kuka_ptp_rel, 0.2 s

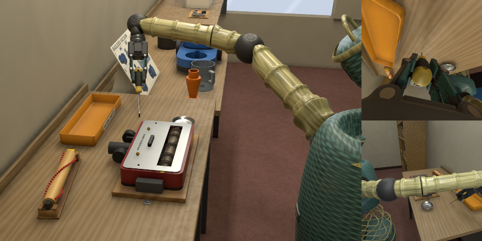R joints 127 55 47 51 149 106 74, 779 -621 93, -12 60 -79, -98 -20 0, 31. Torso joints 403. Camera 432 1051 744, 9 -89 -44, -99 -11 2

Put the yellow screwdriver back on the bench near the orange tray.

PTP_REL {A1 0.37, A2 0.15, A3 -1.34, A4 1.40, A5 -3.74, A6 -2.61, A7 -1.11}
GRIP(21.1)
